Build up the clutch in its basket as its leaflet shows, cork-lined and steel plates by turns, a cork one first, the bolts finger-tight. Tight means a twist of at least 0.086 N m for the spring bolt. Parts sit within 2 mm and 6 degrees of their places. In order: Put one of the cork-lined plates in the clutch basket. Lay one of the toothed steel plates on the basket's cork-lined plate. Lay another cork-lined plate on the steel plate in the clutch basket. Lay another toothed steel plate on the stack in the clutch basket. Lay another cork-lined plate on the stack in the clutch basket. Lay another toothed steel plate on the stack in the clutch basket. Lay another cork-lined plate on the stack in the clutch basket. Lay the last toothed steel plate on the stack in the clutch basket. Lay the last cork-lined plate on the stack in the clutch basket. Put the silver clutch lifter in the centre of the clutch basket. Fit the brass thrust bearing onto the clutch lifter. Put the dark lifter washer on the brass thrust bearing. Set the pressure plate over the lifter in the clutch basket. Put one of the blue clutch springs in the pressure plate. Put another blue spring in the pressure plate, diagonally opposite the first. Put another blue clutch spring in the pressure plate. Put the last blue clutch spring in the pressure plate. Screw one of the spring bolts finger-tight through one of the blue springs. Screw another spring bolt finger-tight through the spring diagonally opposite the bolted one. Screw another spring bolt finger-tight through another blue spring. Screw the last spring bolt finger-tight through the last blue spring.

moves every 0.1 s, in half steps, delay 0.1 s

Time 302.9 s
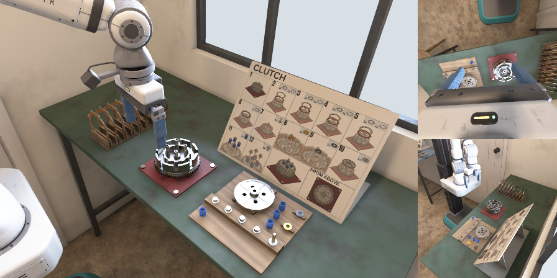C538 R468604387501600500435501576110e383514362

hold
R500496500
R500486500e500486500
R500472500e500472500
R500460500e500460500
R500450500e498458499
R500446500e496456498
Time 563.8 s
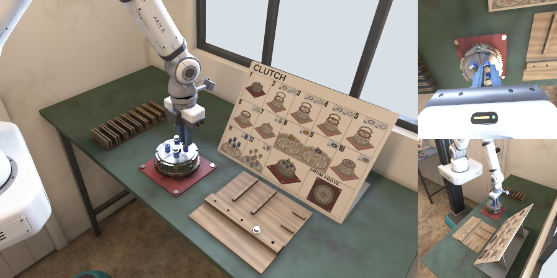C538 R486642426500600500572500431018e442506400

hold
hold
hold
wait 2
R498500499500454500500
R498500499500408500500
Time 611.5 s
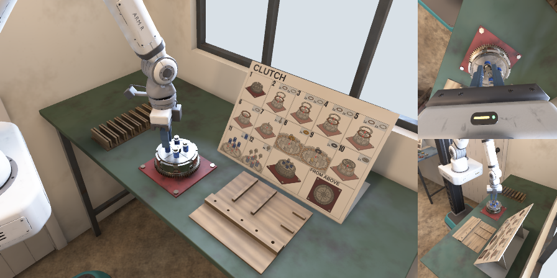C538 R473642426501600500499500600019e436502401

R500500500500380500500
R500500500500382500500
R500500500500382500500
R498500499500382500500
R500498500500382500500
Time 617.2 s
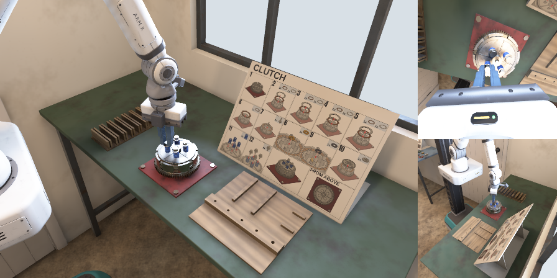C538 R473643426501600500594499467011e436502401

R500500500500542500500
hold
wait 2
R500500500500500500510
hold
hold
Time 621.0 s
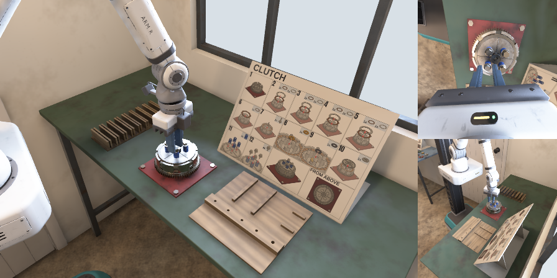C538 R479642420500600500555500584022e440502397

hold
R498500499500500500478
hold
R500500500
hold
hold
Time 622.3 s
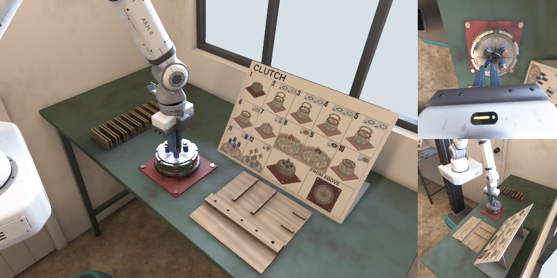C538 R479643420500600500563500577011e440502397

R498500499498536499500
R498500499500536500500
R498500499500536500500
R498500499499536502500
R498500499499536502500
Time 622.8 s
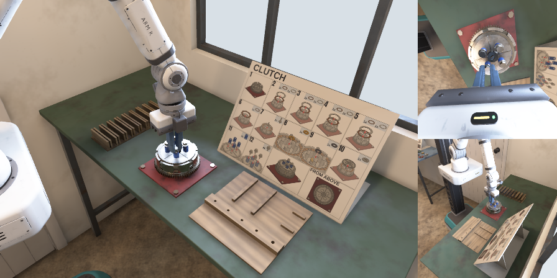C538 R479643420501600500583499555011e440502397

R499500497500532500500
R499500497500522500500
hold
hold
R498500499499500502510
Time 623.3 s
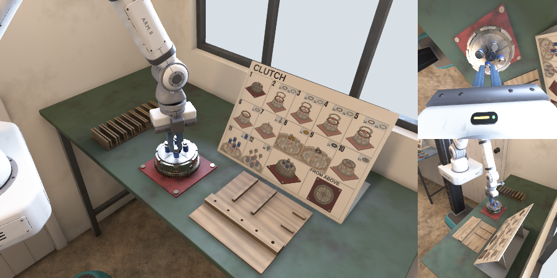C538 R479643420500600500592499539012e440502397

hold
hold
hold
hold
hold
R499480497
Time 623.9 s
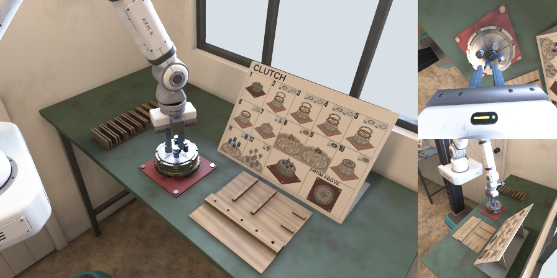C538 R479643420500600500592500539022e440503397

R496458494500500500538
R484432482
R468418468
R457408454
R449410447
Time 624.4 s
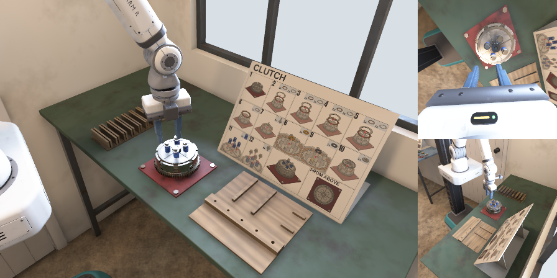C538 R475629415500600500592500539043e431494391

R457430454
R472454470
R489478486
hold
hold
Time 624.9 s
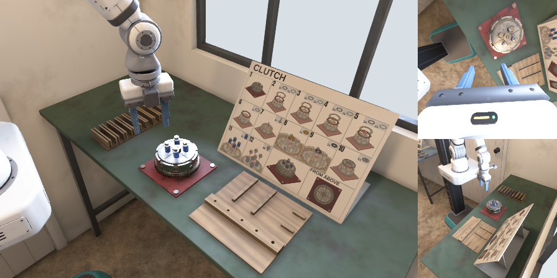C538 R467615407500600500592500539060e415484380

hold
hold
hold
hold
hold
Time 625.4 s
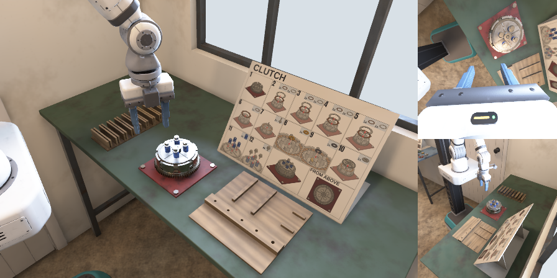C538 R467615407500600500592500539060e416484380

hold
hold
hold
hold
hold
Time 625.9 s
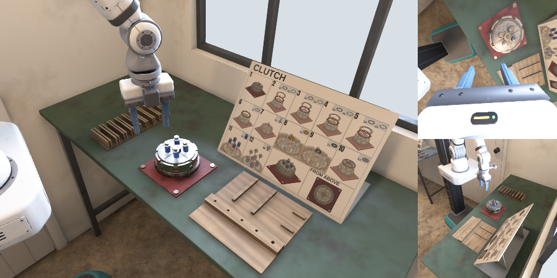C538 R467615407500600500592500539060e416484380

done
